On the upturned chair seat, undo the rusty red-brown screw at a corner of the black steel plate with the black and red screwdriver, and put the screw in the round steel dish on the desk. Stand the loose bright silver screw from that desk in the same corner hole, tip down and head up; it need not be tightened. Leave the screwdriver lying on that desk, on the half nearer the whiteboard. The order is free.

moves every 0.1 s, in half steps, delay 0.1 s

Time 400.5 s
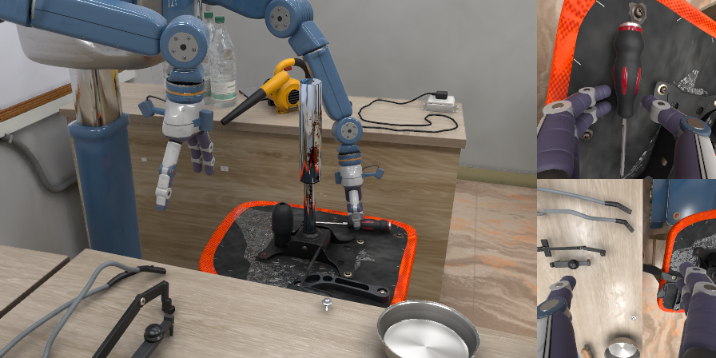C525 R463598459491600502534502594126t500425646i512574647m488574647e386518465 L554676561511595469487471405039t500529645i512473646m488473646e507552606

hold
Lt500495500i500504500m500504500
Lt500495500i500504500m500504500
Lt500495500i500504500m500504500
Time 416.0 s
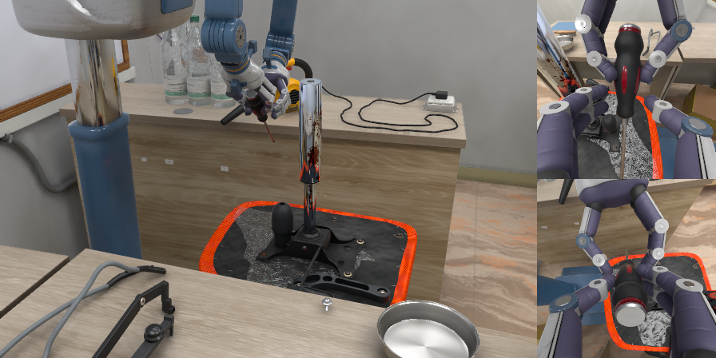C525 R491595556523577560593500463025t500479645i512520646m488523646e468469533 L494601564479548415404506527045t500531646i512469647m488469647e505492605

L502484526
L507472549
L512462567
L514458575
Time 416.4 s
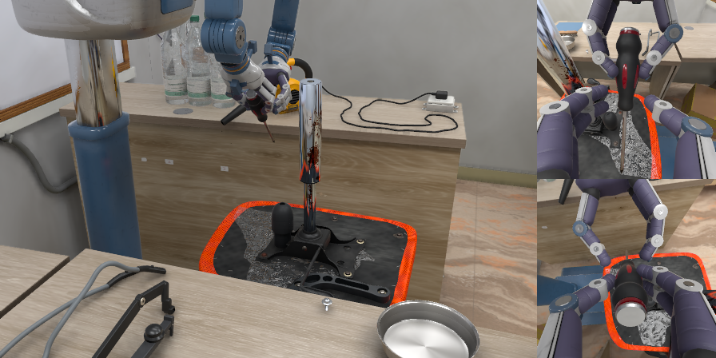C525 R491595556523577560593500463025t500479645i512520646m488523646e468469533 L496597570479548415404506527045t500531646i512469647m488470647e511487620

L512458574
L509468557
L504480539
L501490520
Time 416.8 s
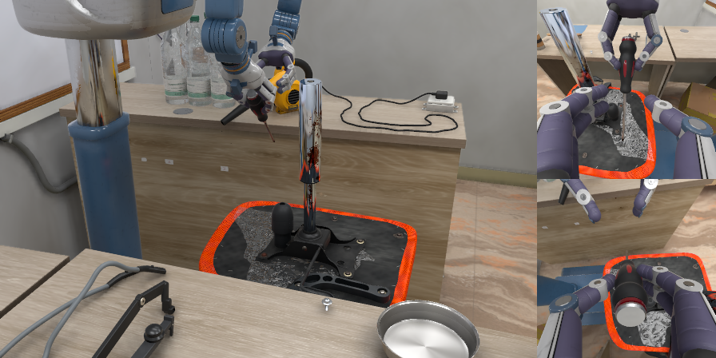C525 R491595556523577560593500464025t500479645i512520646m488523646e468469533 L499590583479547414404506527045t500531646i512469647m488470647e514481648

R496500502
hold
hold
hold
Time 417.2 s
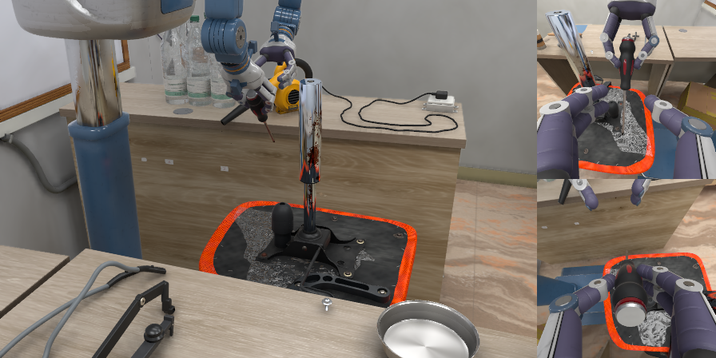C525 R492595556523577560593500463025t500479645i512520646m488523646e468469533 L499589585479548415404506527045t500531646i512469647m488470647e514481650

hold
L497500505
L498502506
hold
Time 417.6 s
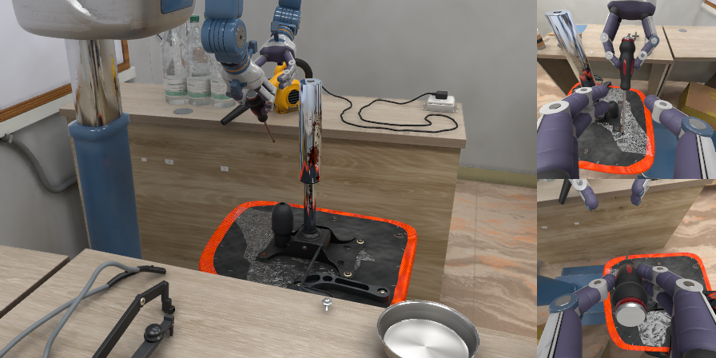C525 R492595556523577560593500463025t500479645i512520646m488523646e468469533 L499589585479548415404506527045t500531646i512469647m488470647e514481651

Ri500482493
hold
hold
R490502493494498501500
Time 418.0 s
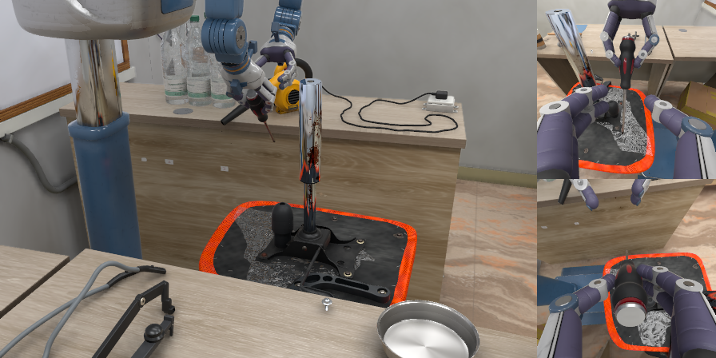C525 R492595556523577560593500463025t500479645i512520646m488523646e468469533 L500589585479548415404506527045t500531646i512469647m488470647e514481651

R485506480488496504500
R479514461479494505500
R473522445473492508500
R472536432463488511500
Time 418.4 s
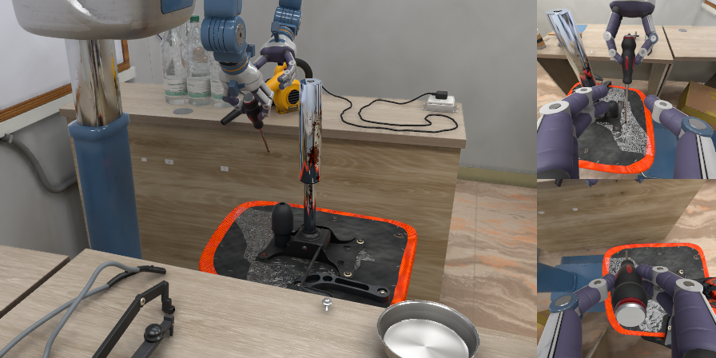C525 R489597550519583552594499467025t500479645i512520646m488523646e466468530 L500589585479548415404506527045t500531646i512469647m488470647e514481651

R477550428458486512500
R488564436455486513500
R500576447456486511500
R510580465462488510500
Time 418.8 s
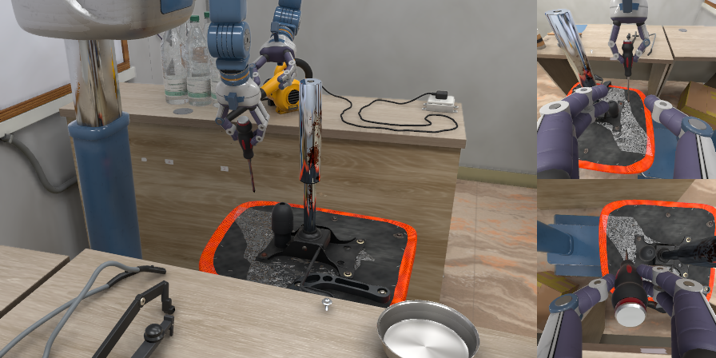C525 R486610533505597524597500477025t500479645i512520646m488523646e470473529 L500589585479548415404506527045t500531646i512469647m488470647e514481651

R510578482468492507500
R505566496477494506500
R500554507483496503500
R495544514489498502500
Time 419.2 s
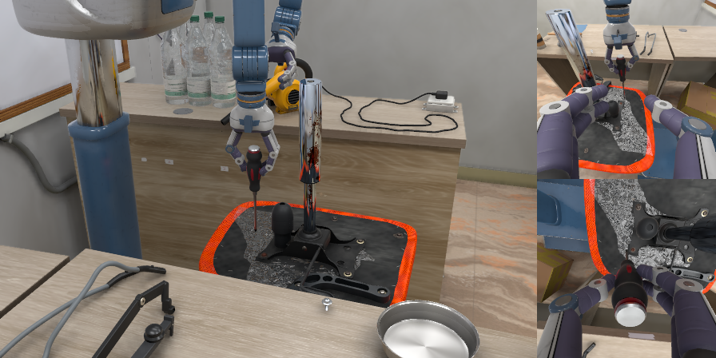C525 R491624528499600507598502482025t500479645i512520646m488523646e477485537 L500589585479548415404506527045t500531646i512469647m488470647e514481651

R492538519492500502500
R490532518493500500500
R489526516494500498500
R484518516
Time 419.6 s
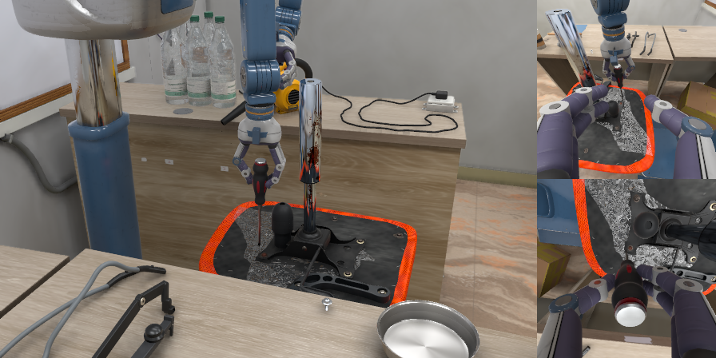C525 R494631530497600501598503482025t500479645i512520646m488523646e480492541 L500589585479548415404506527045t500531646i512469647m488470647e514481651

R480510515498500499500
hold
hold
hold
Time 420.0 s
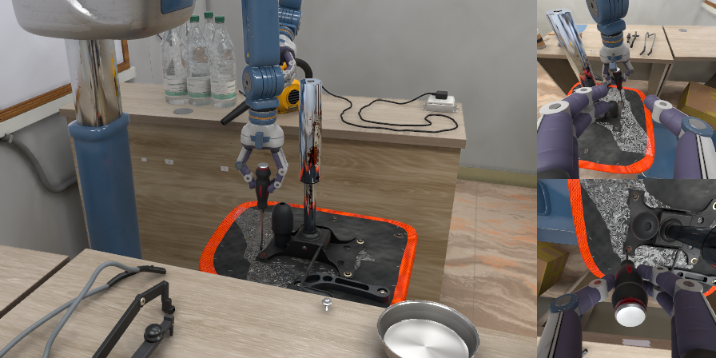C525 R494633530497600500598503482025t500479645i512520646m488523646e481494542 L500589585479548415404506527045t500531646i512469647m488470647e514481651

hold
hold
R476494510
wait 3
R484498513
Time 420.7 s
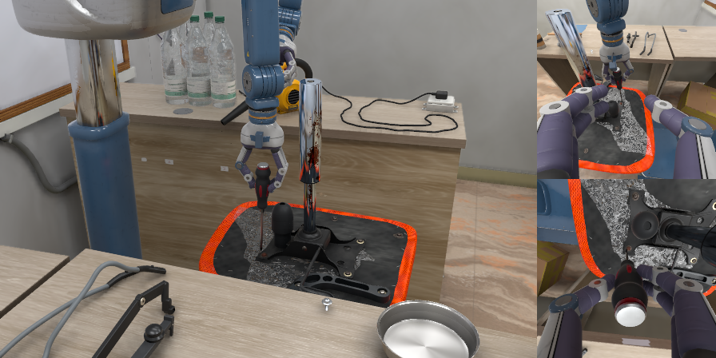C525 R494633530497600500598503482025t500479645i512520646m488523646e480494542 L500589585479548415404506527045t500531646i512469647m488470647e514481651

R488502514
R487504515
R484504513
R482500512
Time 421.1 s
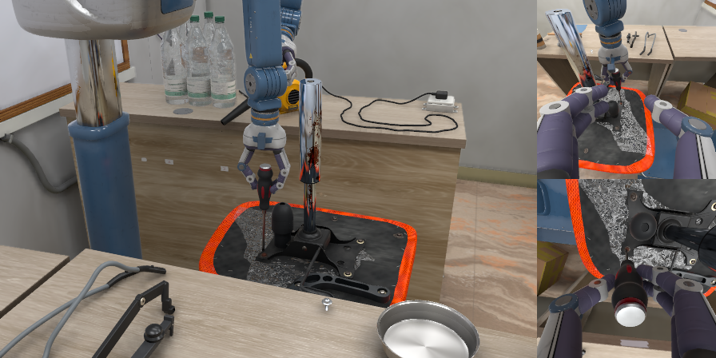C525 R496634530497600500598503483025t500479645i512520646m488523646e481495542 L500589585479548415404506527045t500531646i512469647m488470647e514481651

hold
hold
hold
R479496512
R478498511
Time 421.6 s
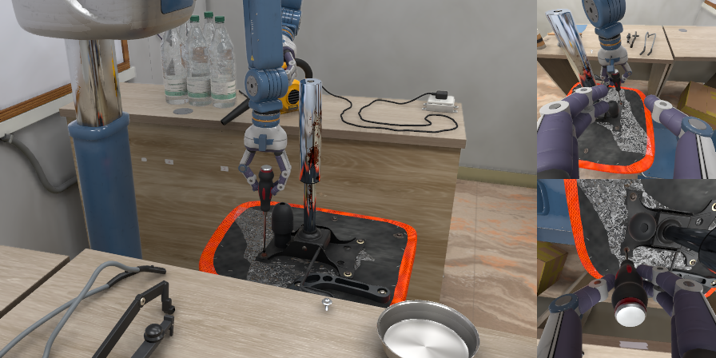C525 R496635530497600500598503483025t500479645i512520646m488523646e481496542 L500589585479548415404506527045t500531646i512469647m488470647e514481651

R478500511
R478500511
R478502514
R478502514
